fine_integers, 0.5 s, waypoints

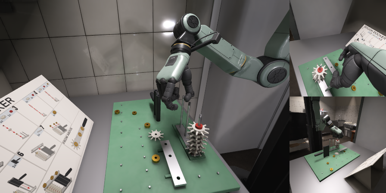R 524 113 193, -20 20 -96, 75 66 -2, 26, tips 22 25 128, 22 88 131, 8 53 89, -13 48 79. Base. Camera 631 481 422, 2 -89 -46, -100 0 -4
52371,11261,19341,-11788,-26129,-1470,2646,2197,2455,12832,2231,8754,13073,814,5267,8910,-1325,4814,7946,0,0,0

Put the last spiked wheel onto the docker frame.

59604,6246,5380,-6018,-26496,-1273,2695,2209,2371,12920,2227,8762,13067,816,5226,8850,-1327,4823,7900,5,0,0
